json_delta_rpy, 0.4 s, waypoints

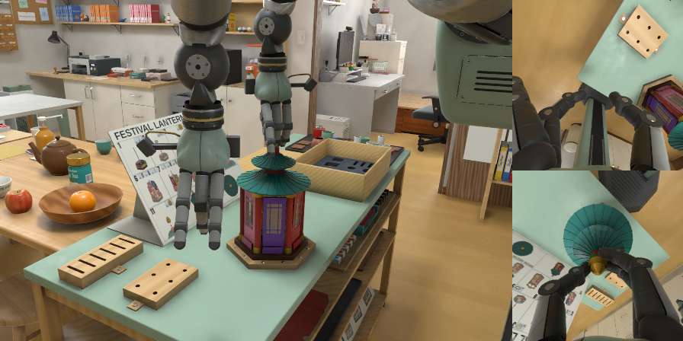R 453 -7 1073, -1 -1 -100, -67 74 0, 18, tips 0 -18 144, 23 11 145, 0 18 146, -23 79 145. L 419 300 1022, 0 1 -100, 47 -88 -1, 33, tips 0 26 144, 23 -103 129, 0 -24 147, -23 -103 129. Base. Camera 78 792 1310, 43 -84 -33, -89 -46 1

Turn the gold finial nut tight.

{"right": {"position": {"x": 2.8, "y": -5.3, "z": -2.0}, "rotation": {"roll": -0.4, "pitch": -0.5, "yaw": -43.0}, "grip": 0.04, "thumb": {"thumb_x": 0.0, "thumb_y": 24.9, "thumb_z": -12.6}, "index": {"index_x": 0.0, "index_y": -18.5, "index_z": -9.0}, "middle": {"middle_x": 0.0, "middle_y": -21.1, "middle_z": -8.9}, "ring": {"ring_x": 0.0, "ring_y": 0.2, "ring_z": 0.0}}, "left": {"position": {"x": 0.4, "y": 0.5, "z": -0.7}, "rotation": {"roll": 0.1, "pitch": 0.0, "yaw": 0.0}, "thumb": {"thumb_x": 0.0, "thumb_y": -0.2, "thumb_z": 0.0}, "index": {"index_x": 0.0, "index_y": -0.1, "index_z": 0.3}, "middle": {"middle_x": 0.0, "middle_y": -0.8, "middle_z": -0.7}, "ring": {"ring_x": 0.0, "ring_y": 0.6, "ring_z": -0.4}}}
